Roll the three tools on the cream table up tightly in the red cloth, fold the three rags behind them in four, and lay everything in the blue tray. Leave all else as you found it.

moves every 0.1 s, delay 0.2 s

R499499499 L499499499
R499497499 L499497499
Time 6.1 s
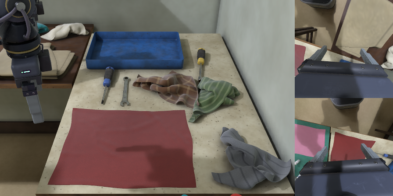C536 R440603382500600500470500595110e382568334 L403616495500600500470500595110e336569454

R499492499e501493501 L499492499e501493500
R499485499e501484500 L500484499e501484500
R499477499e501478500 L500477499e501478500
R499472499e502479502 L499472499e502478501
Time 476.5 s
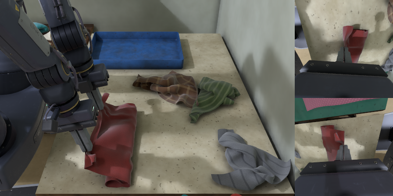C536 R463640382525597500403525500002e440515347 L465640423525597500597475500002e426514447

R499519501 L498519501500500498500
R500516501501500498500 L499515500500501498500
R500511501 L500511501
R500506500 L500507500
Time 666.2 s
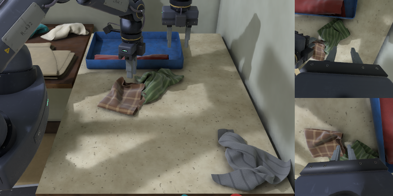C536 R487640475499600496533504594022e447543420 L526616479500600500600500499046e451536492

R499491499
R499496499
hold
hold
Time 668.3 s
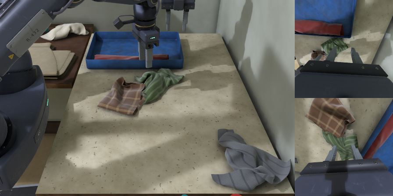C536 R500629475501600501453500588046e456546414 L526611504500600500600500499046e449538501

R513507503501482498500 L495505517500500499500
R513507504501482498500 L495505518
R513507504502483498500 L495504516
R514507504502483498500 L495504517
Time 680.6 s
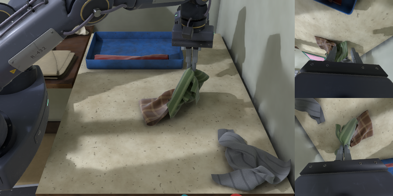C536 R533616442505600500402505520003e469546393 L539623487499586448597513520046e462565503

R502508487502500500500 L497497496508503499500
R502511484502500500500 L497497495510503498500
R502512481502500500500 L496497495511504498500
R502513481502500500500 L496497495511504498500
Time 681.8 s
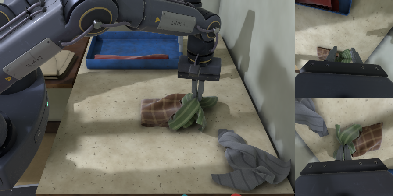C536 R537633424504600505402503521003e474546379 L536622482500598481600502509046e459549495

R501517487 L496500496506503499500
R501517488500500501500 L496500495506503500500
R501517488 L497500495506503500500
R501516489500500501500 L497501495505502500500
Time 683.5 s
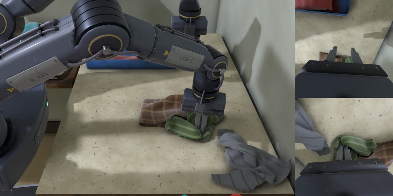C536 R539650413501600505402499521003e479554374 L534623478500600500600500499046e458543488

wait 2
R499499499500500500533
R499497499
R499494499
R499490499
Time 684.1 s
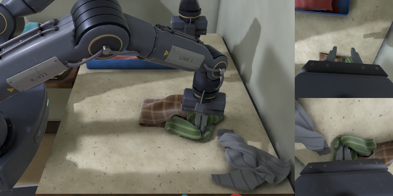C536 R539650413501600505402499521007e479554374 L534624478500600500600500499046e458544488

R499481499
R499473498
R499469498
R498470497
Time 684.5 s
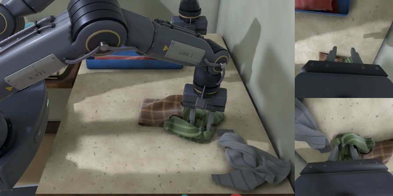C536 R539643412501600505402499521036e477550373 L534624478500600500600500499046e458544488

R491476493499500499500
R482483488498499498500
R477488484498499497500
R477488483499500497500e484476483
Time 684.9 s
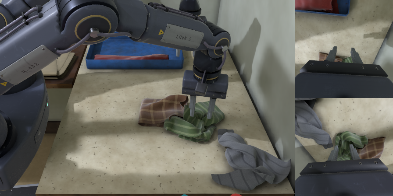C536 R535634410502600504402501521036e473542371 L534624478500600500600500499046e458544488

R477488483499500497500e483477484
R477488484498500497500e482478486
R477488484498500496500
R479488485498500497500
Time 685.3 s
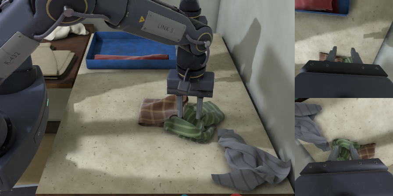C536 R526629403507600502402506520036e465532364 L534624478500600500600500499046e458544488

R487492490
hold
R498500500
hold
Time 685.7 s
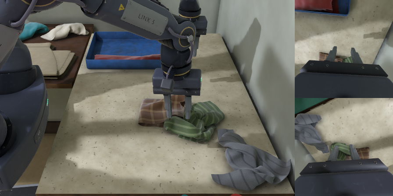C536 R521626399510600500403509520036e460526361 L534624478500600500600500499046e458544488

hold
L499499498500502499500
L500500496500504499500
L502501493500507500500
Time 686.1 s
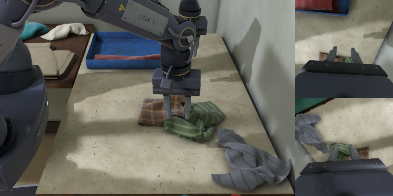C536 R521626399509600500402509520036e460527361 L534624478500600500600500498046e458543488

L504503490500511500500
L505503487500514500500
L506504484500516500500
L506504484500517500500
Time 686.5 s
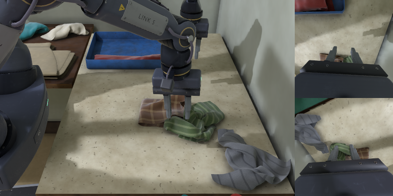C536 R521626399509600500402509520036e460527361 L535625474500600500599500484046e460545487

L506504484500518500500
L506504485500517500500
L506504485501517499500
L506504485501517499500
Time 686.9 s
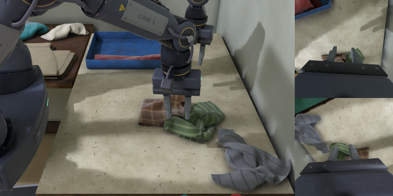C536 R521626399509600500402509520036e460527361 L538627468500600500592500461046e463549483

L506504484500517500500
L506505484500516500500
L506507484500517500500
L506509483500517499500
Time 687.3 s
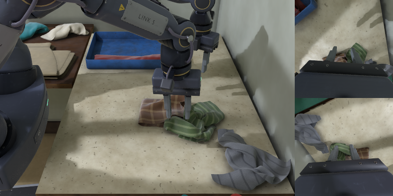C536 R521626399509600500402509520036e460527361 L541629461500600500580500440046e466553479

L506512481500517500500
L506514480500517500500
L506515480500517500500
L505514482500516499500
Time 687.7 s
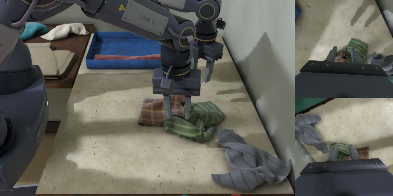C536 R521626399509600500402509520036e460527361 L544634454500600500563500422046e470559474

L504511485500513499500
L502507490500509500500
L501505493500506500500
L500502496
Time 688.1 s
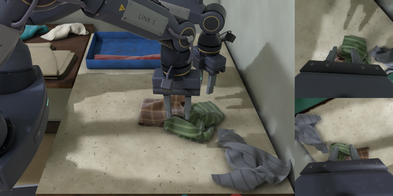C536 R521626399509600500402509520036e460526361 L546639447500600500546500411046e472565469

hold
hold
hold
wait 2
L499499501
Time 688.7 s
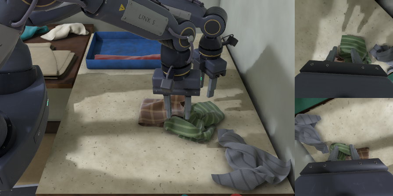C536 R521626399509600500402509520036e460527361 L547640446501600500545500411046e472566468

hold
L498499501
hold
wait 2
L500501500500501500500
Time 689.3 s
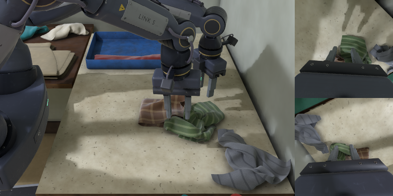C536 R521626399509600500402509520036e460527361 L546639447501600500545500411046e472566469

L501504500
L502508501500503500500
L504511501500504500500
L505514502500505500500
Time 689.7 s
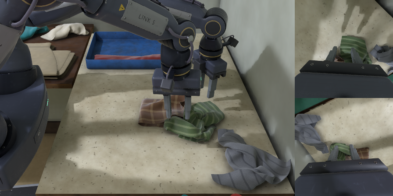C536 R521626399509600500402509520036e460527361 L548642447500600500542500409046e473568468

L505516501500505500500
L504515501500504500500
L503514501500504500500
L501511501
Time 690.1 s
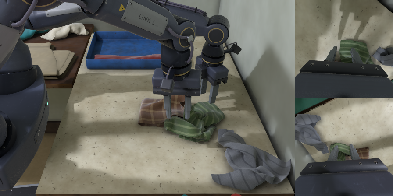C536 R521626399509600500402509520036e460527361 L550648447500600500537500407046e474576465

L500509501500502500500
R499499500 L500506500
L499504500
hold
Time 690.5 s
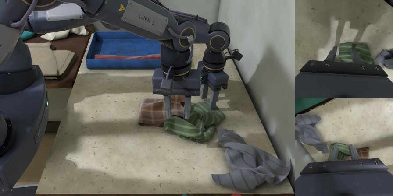C536 R521626399509600500402509520036e460526361 L551652448500600500534500406046e475581463

hold
hold
hold
L499500500
L499501500
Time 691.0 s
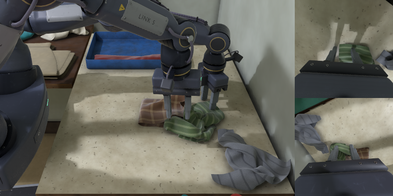C536 R521626399509600500402509520036e460526361 L551653448500600500534500406046e475581463

L498503500
L498503500
L497503500
L497504500
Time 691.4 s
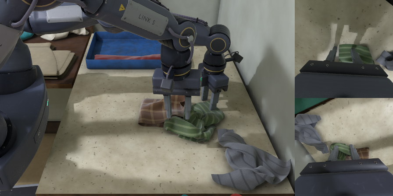C536 R521626399509600500402509520036e460526361 L551653448500600500534500406046e475582463

hold
L497503500
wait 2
L497503500500500500493
hold
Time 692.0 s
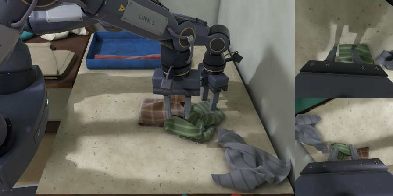C536 R521626399509600500402509520036e460527361 L551653448500600500534500406046e475581463

hold
L497502500501500501504
L497502500501500501504
L497503501501500501493
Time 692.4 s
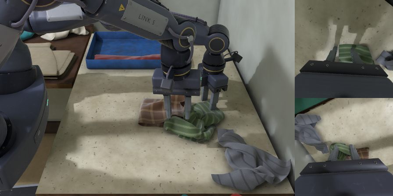C536 R521626399509600500402509520036e460527361 L551653447500600499534499406039e475581464

R499499500
hold
L498503501500501500504
L497503501500500500497
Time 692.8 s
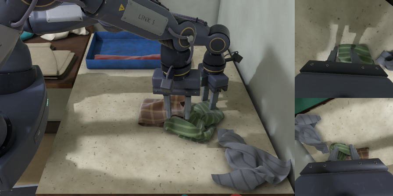C536 R521626399509600500402509520036e460527361 L551653447500600499534499406032e475581463

L497503501501500500500
hold
hold
hold
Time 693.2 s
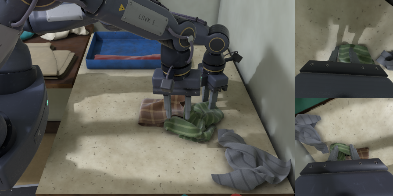C536 R521626399509600500402509520036e460527361 L551653448501600500534499406034e475580464

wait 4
L497503500500500501504
hold
hold
hold
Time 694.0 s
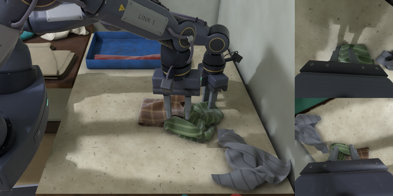C536 R521626399509600500402509520036e460527361 L551653448500600499534499406029e475581464

hold
L498503500501500500497
hold
hold
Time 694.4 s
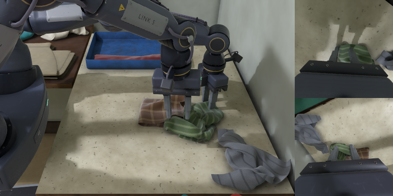C536 R521626399509600500402509520036e460527361 L551653448501600499534499406033e475581464

L497503501500500501493
hold
L497503501500500501493
hold
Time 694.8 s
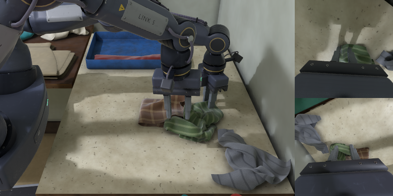C536 R521626399509600500402509520036e460527361 L551653447500600499534499406023e475581463

L497503501501500500494
hold
L497503501501500500497
hold
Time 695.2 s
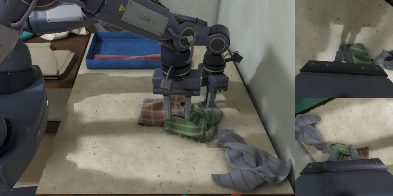C536 R521626399509600500402509520036e460527361 L551653447501600500534499406010e475581464

L497503501500500501497
hold
hold
hold
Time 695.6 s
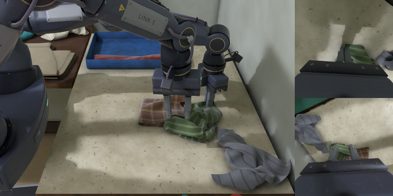C536 R521626399509600500402509520036e460527361 L551653448500600499534499406003e475581463

hold
L497503500501500500504
hold
hold
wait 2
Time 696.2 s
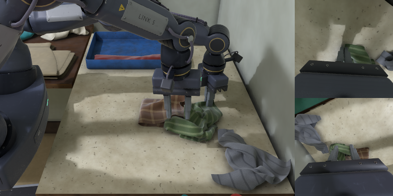C536 R521626399509600500402509520036e460527361 L551653448501600500534500406003e475581464

hold
hold
L497504500
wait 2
R498499500 L497501501
R497499499 L496498502
R494498497500500499500 L494492503500500500500
R491497496 L493485505500499499500
R488497496 L493478506500498498500
R487498495 L493476507499498498500
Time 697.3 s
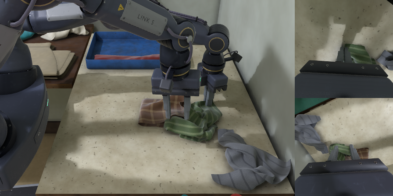C536 R519626398510600500403510520036e458525360 L550651448501600500534500406003e474575467

R486498495 L492475508499498498500
R486498495 L492476509500498498500
R486497495499501499500 L492476511500497499500
R485497495 L492478512500496500500
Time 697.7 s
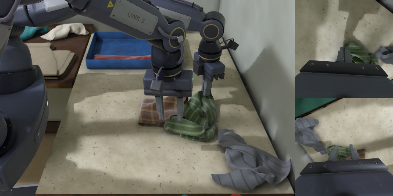C536 R514625396510599500403510520036e454522358 L547642451504600500537498407003e471564473

R484497495500500500500 L492478514500495500500
R484498495 L491478515500495500500
R484498495 L491478516500495500500
R484498496 L491478516500494500500
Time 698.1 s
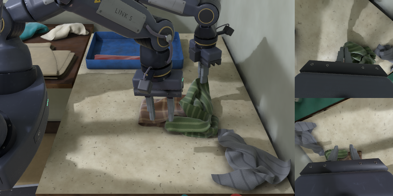C536 R508624394511599500403510521036e450519356 L545633457505600500542498409003e468556478

R484498496 L491479516500494500500
R484499496 L492481517500494500500
R485499495 L492484520499493500500
R486499496 L491487521499492500500
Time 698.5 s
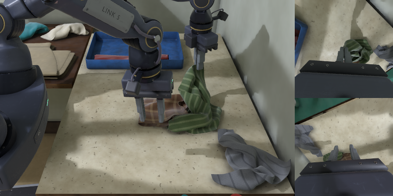C536 R502624393510599500403510521036e446517355 L541625463505600500549498413003e464549483

R487499496 L491489522500491500500
R487499496 L491490523500491501500
R488499496 L492492521500492501500
R490499497 L493493520500493500500
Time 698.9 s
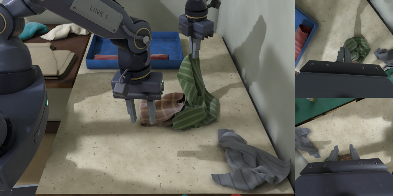C536 R497623391510599500403510521036e443515353 L538619472505600500559497419003e460545488

R492500498 L494495514500495500500
R495500498 L496496508500497500500
L498498503500498500500
hold
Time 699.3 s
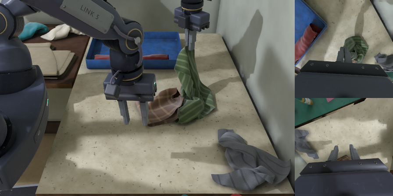C536 R493623390510599500403510521036e441514352 L536617479504600500566497425003e457543491

hold
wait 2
R499499501
hold
hold
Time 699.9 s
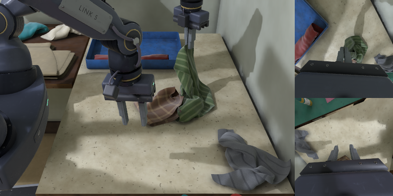C536 R493623390510599500403510521036e441514352 L536617479504600500567497426003e457543491

R499500500
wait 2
L498497500
L497494500500499499500
L495490499500498499500
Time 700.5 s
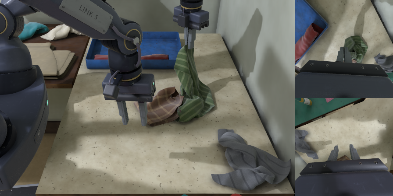C536 R493624390510599500403510521036e441514352 L536617479504600500567497426003e457543491

L493485499500498500500
L491481498500497500500
L490479498499496500500
L490479498499496500500
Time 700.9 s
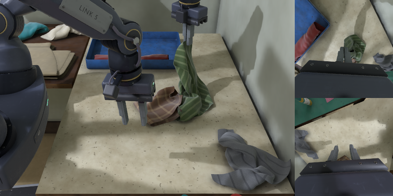C536 R493624390510599500403510521036e441514352 L534611479505600500569497428003e454539491

L489478498500497500500
L489478497500496500500
L488478497500495500500
L486479497500494500500
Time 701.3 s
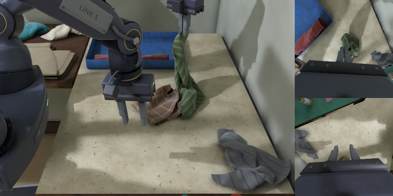C536 R493624390510599500403510521036e441514352 L530603478505600500573496432003e450534491

L484478497500493500500
L482477497499491500500
L481477496499491500500
L482479496499492500500
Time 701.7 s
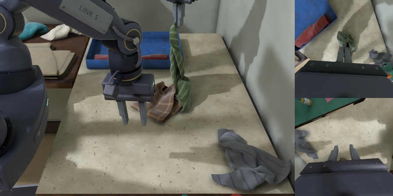C536 R493624390510599500403510521036e441514352 L524594477505600500579496439003e444528491

L485482497500493500500
L489487498500495500500
L493492498500497500500
L496496499
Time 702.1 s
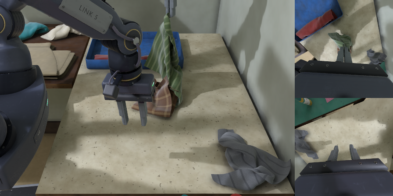C536 R493624390510599500403510521036e441514352 L518587476506600500585495448003e438523491

hold
hold
hold
hold
